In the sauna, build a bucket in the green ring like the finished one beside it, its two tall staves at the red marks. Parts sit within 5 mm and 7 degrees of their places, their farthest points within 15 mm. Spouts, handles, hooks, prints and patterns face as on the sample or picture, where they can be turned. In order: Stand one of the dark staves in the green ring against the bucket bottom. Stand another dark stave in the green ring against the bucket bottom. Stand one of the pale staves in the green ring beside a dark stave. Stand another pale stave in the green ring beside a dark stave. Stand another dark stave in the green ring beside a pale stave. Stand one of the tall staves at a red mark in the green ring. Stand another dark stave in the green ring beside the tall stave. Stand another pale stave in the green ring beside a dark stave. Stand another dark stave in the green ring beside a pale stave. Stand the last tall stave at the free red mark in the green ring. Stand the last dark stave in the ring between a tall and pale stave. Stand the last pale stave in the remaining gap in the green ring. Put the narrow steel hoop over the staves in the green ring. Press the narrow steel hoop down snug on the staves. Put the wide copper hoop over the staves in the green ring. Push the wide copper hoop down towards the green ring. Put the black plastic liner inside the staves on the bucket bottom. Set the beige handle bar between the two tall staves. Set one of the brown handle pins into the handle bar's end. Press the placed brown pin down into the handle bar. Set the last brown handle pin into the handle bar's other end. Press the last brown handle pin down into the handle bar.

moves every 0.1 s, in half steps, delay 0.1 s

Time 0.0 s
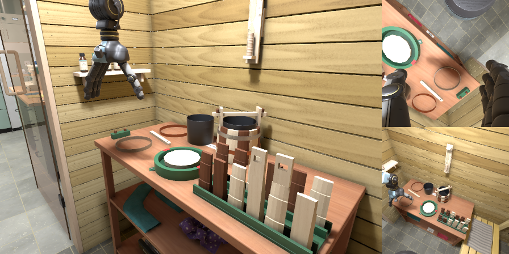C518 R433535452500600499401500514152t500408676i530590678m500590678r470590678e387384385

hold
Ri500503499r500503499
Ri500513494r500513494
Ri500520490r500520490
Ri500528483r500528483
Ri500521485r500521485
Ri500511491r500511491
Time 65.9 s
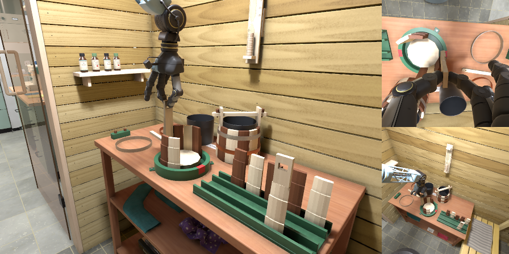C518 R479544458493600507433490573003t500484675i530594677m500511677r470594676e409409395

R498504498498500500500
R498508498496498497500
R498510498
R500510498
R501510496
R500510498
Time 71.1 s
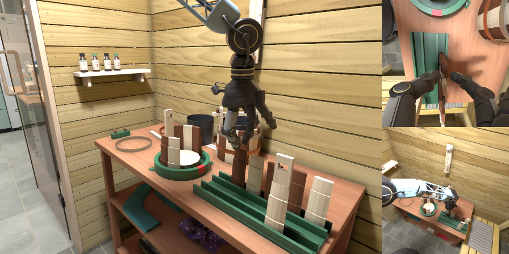C518 R536561403506600506574491567017t500479676i530625657m500519678r470625657e435429395

hold
hold
hold
R502518500
R504536501
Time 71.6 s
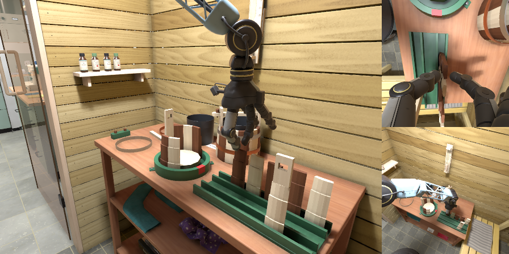C518 R536561403506600506573491567017t500479676i530625657m500519678r470625657e435429395

R504548501
R500542500
R498524500
hold
hold
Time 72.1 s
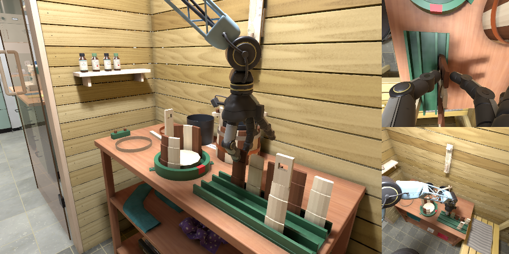C518 R536570403506600506573491567017t500479676i530625657m500519678r470625657e439433396

hold
Rt500503500m500496500
Rt500505500m500495500
Rt500505500m500495500
Rt500505500m500495500
Rt500502500m500498500
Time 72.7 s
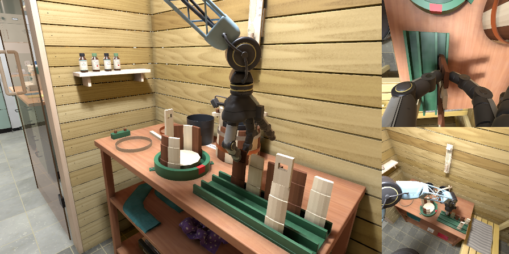C518 R537570403507600506573491567010t500482676i530625657m500515678r470625657e439433396

Rt500504498i500498502m500492496r500498502
Rt500509495i500494506m500484492r500493506
Rt500514493i500493506m500478489
R500488500i500492506m500480491r500492506
R500466500t500513495i500492506r500492506
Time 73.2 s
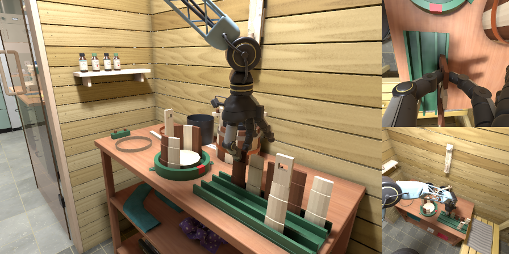C518 R536570403506600506573491567005t500484675i530619662m500513677r470619662e439433396

R489444509500506500500i500492506r500492506
R467432522500516500500i500492505r500492505
R444430539498524500500i500492505r500492505
R433432550498530500500i500492505r500492505
R426436555500534502500i500492505r500492505
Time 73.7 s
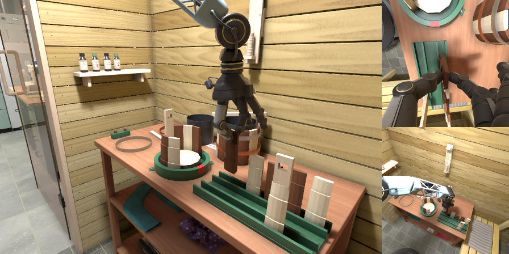C518 R529556409508600505581491558005t500484675i530607670m500513677r470607670e429425398

R422438554500536502500i500492504r500493504
R422436556500536502500e409464530
R422436558500534500500e408466528
R424436559500534500500i500496501r500498501
R422438556500534502500
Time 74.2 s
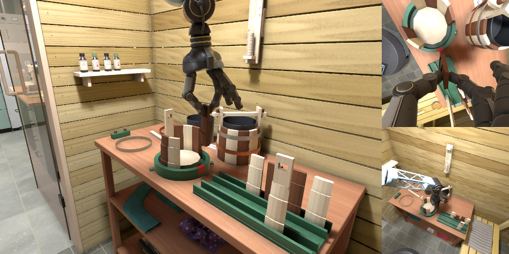C518 R509540423509600503595490530005t500484675i530597675m500513677r470599675e406414404

R422438556500536502500
R422438556498536502500
R422436556498534502500
R424436559500534500500
R424444557500536500500e422488508
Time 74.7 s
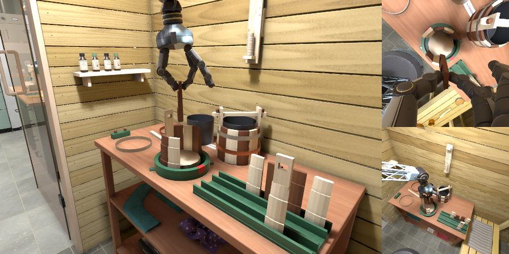C518 R489523437509600500600491498005t500484675i530594676m500513677r470598675e384406407

R420454558500536502500e426494512
R428488553500532502500
R448532540500524500500
R471568522500514500500
R489580511500506502500
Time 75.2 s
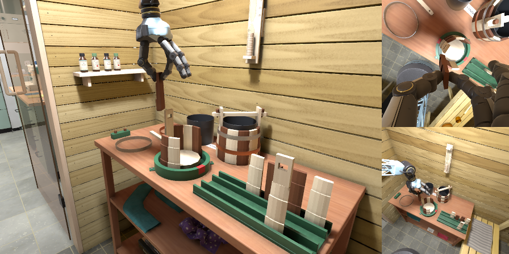C518 R472521449510600498595490472005t500484675i530594676m500513677r470598675e368405410

R496580501500502502500
R500580498
R500580500
R500580500
R498580500
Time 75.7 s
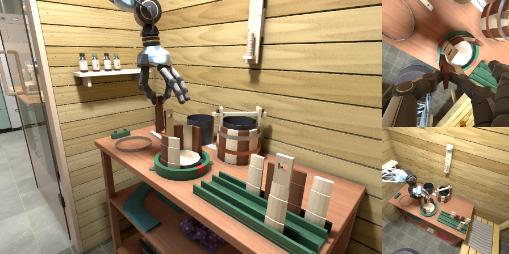C518 R471541450509600497595491470005t500484675i530594676m500513677r470598675e371412418

R498578500e518534533
R500572500
R500564500
R500542498
R498520498
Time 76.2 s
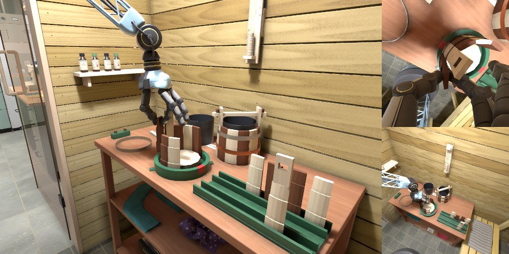C518 R471560450509600497595491470005t500484675i530594676m500513677r470598675e376420426

hold
R500498500
hold
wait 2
R504502499
R508504499500500502500
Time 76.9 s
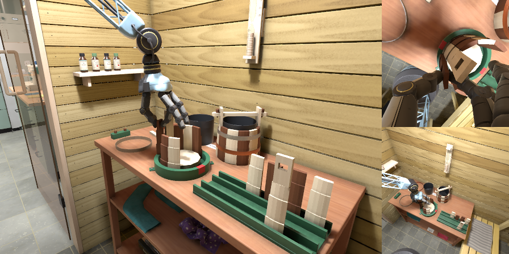C518 R471561450509600497595491470005t500484675i530594676m500513677r470598675e377421426

R510506499
R510506497500500502500
R506508497
R504508499
R502510500
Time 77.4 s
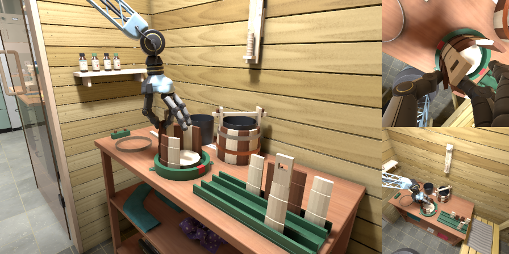C518 R474563449508600497595492470005t500484675i530594676m500513677r470598675e380423427

R502510498
R502510498
R502510498
R500510500
R500510500
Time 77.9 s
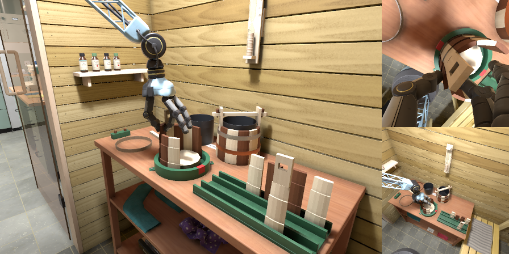C518 R474565449508600497595492470005t500484675i530594676m500513677r470598675e381424428

R500510500
R500512500
R500512500
R500512500
R500510500
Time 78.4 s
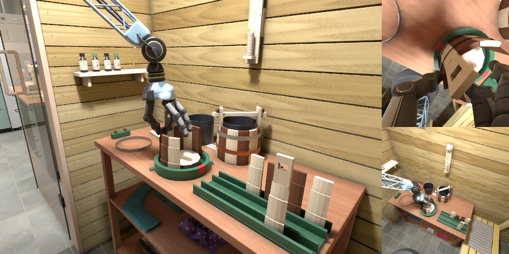C518 R474568449508600497595492470005t500484675i530594676m500513677r470598675e383426429

R500510500
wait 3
Rt500510496m500485494r500499500
Rt500503499m500495499
Rt500499500m500501500r500501500
Rr500501500
Rt500499500
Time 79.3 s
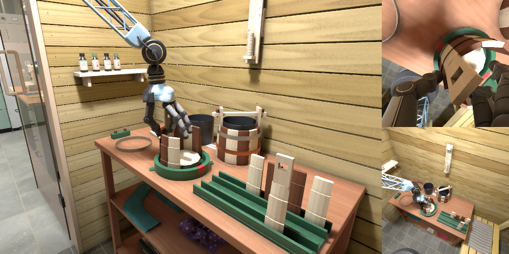C518 R474570449508600497595492470007t500484675i530594676m500514678r470597675e383426429

Rt500499500m500500499
Rt500497500i500502499m500503500r500501499
Rt500496500m500503500
hold
Rt500498500i500515492r500513492
R500496500i500520489m500501500r500516490
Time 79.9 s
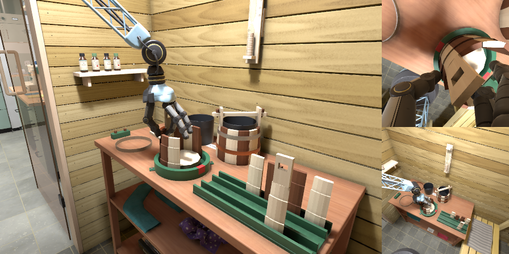C518 R474570449508600497595492470015t500480675i530595675m500518678r470599675e383426429

R500478500i500517490r500516490
R500454498i500515489m500501500r500514490
R511432489500496500500i500510492r500511492
R527426477500488500500i500508494r500507494
R556450455500478500500e533476466
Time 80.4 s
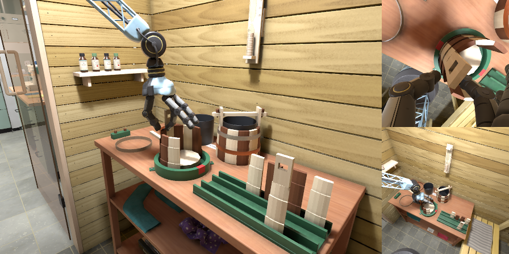C518 R475562449508600497595492471017t500479675i530620661m500519678r470621660e381422426

R577482438500468502500i500502498r500502498e563490468
R590504429500464500500r500504496
R592508429500462500500
R588506429500464500500
R588506429500464500500i500501500r500503497
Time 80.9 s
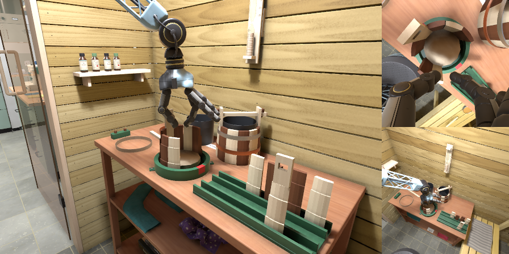C518 R494557434508600499600492498017t500479675i530624657m500519678r470622660e396419417

R588508427500464498500
R588508427502462498500
R588508429502462498500r500503497
R590508427500464498500e577522454
R588508429500464498500e574526455
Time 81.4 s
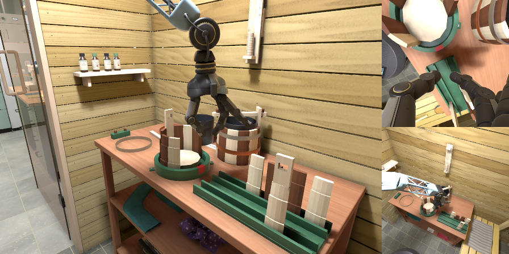C518 R516559416507600502595492531017t500479675i530625657m500519678r470620661e418421405

R588506429500462498500r500503497e575528451
R588506429500464500500
R584506432500466500500r500503497
R568506446502472498500r500503497
R547504462502480498500r500506494
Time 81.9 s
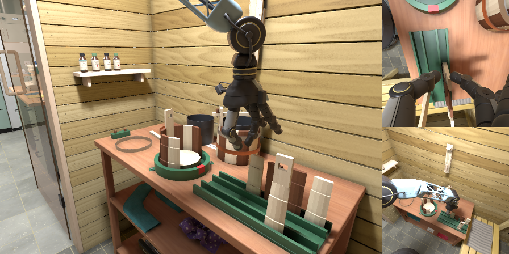C518 R539561398506600504580493560017t500479675i530625657m500519678r470618662e437429393

R523502479500490498500
hold
hold
R500498500
R502502500
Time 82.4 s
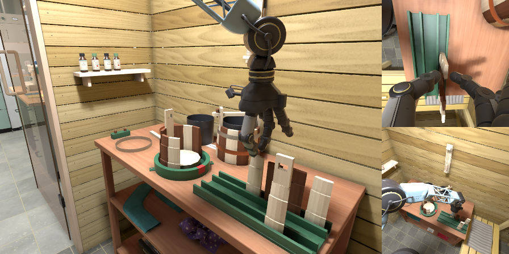C518 R545561393506600506574492567017t500479675i530625657m500519678r470619662e442432388

R502518500
R502534502
R502544500
R502542500
R500526500
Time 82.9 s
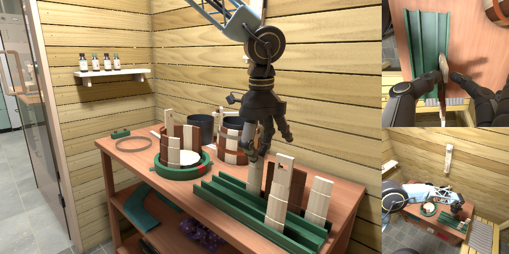C518 R546567393506600505574492567017t500479675i530625657m500519678r470619662e445435388

hold
hold
hold
Rt500503500m500497500
Rt500504500m500496500
hold
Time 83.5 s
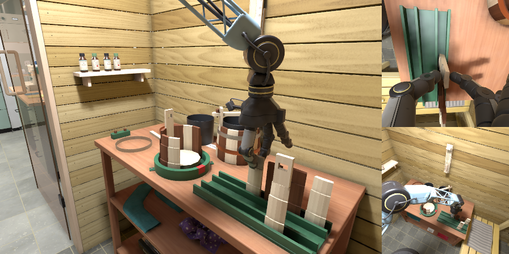C518 R546570393506600506574492567015t500480675i530625657m500518678r470619662e446436388

Rt500504500m500496500
Rt500504500m500496500
Rt500499500m500501500
Rt500504498i500498501m500493497r500504496
Rt500509496i500495505m500484493r500501499
Rt500513494i500491507m500479490r500497503
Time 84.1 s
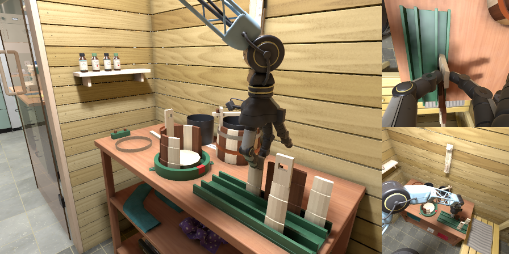C518 R546570393506600506574492567009t500483676i530624658m500515678r470619662e446436388

Ri500491507m500481492r500495504
R500488500t500513495i500492506m500481492r500494504
R500466500i500492505r500494504
R492452511500484500500i500492505r500495503
R479456534500454500500i500493505r500494504
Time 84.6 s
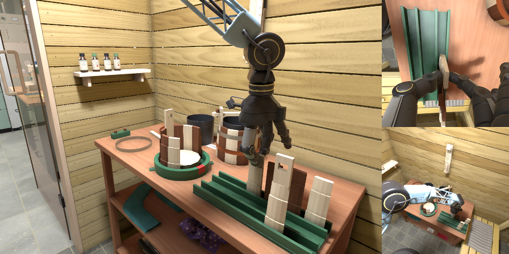C518 R546568393506600506574492567005t500484675i530611668m500513677r470610668e445435388

R466470556500424500500i500492505r500493504e481472489
R459484569500406500500i500495503
R454492577500398500500i500501499
R454494577500394500500i500500499r500496502
R456494577500394500500
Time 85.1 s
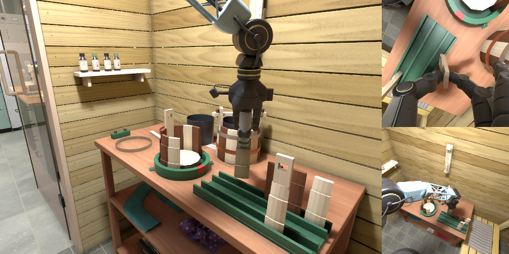C518 R538561407502600508517491598005t500484675i530602674m500513677r470602673e441428385

R456496577500396500500i500496502r500496502
R456496577500396502500i500494503r500497501e499502506
R453494579500396502500
R453494581500396500500r500497501
R453496579500396500500
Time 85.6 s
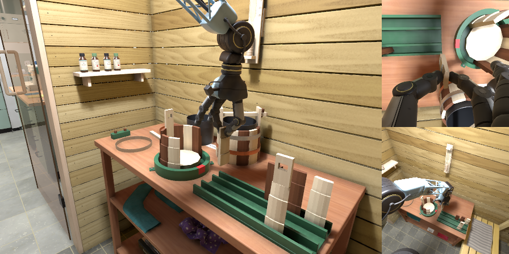C518 R526560426494600506430491571005t500484675i530597675m500513677r470597675e440428385

R456496577500396500500
R456496575500400500500
R464500562500418500500
R474510541500446500500
R487516521502472502500
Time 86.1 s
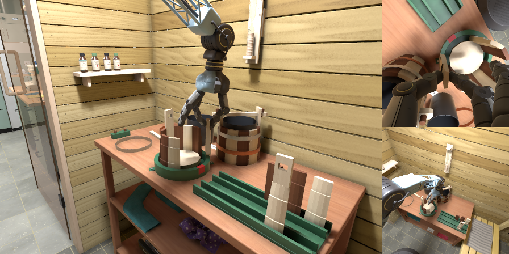C518 R515559445492600499401492492005t500484675i530596676m500513677r470596676e441430388

hold
hold
hold
hold
R496502499500500498500
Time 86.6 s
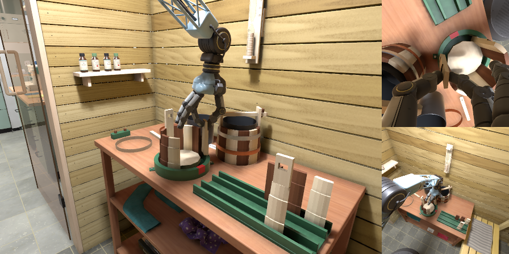C518 R513561448491600498403491479005t500484675i530596676m500513677r470596676e442431388

R492502501498498498500
R488502502498496498500
R490504503
R492506501500498498500
R492506499500498498500
